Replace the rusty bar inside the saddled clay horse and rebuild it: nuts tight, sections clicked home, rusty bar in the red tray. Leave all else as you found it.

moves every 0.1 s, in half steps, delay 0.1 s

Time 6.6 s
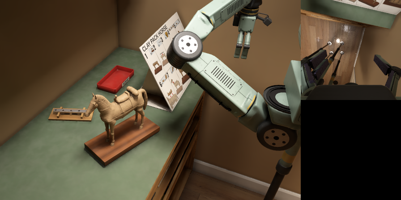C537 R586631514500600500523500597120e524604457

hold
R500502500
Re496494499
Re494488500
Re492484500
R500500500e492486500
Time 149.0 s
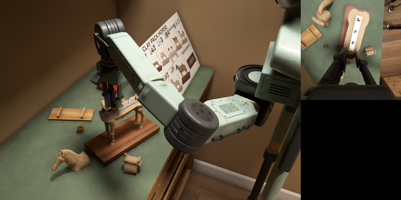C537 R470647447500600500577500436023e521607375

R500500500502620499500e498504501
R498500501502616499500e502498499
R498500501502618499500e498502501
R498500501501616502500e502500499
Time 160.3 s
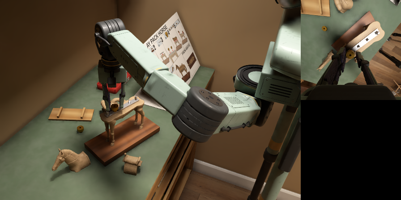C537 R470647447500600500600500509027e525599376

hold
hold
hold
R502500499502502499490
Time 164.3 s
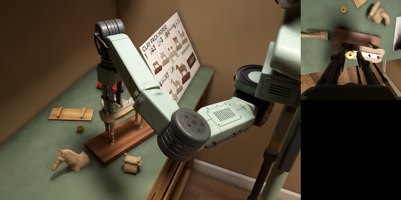C537 R470647447500600500558500581033e517614375

R500488500500486500500
R498478501500466500500
R495476503500438500500e511460508
R491480504500416500500e514452511
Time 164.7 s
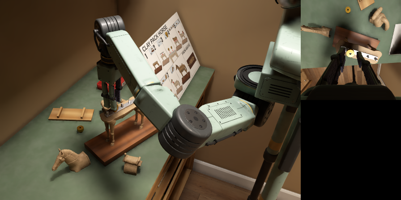C537 R470644447500600500542500591033e518611376

R485482505500404500500
R481486507500398500500
R475492512500398500500
R470496512500400500500e492478521
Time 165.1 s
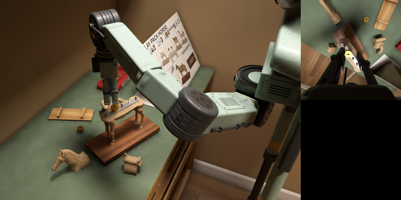C537 R466640448500600500471500596033e520601379

R467502514500400500500e483492521
R465506514500398500500e480498523
R464510517498398501500e478502524
R461516516499400503500e474512524
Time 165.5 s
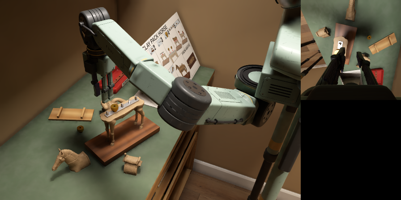C537 R459641452501600500413501549033e517598384

R459522517499400503500e476508525
R459526517500400500500e474512525
R461528516500402500500e474516524
R461534516501402502503e476510525
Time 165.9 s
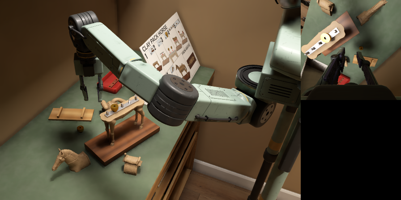C537 R450646456501600500403501475033e511600390

R461540516499398503500e481504525
R463542515498400501500e476524520
R467548514501400502500e475532516
R468556513501398502500
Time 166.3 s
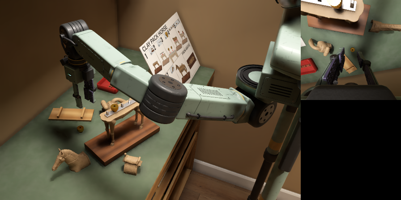C537 R442655459501600500448500415036e506604396

R472558511498402501500
R477562511498400501500
R482570509501398502500
R487570506501404502500
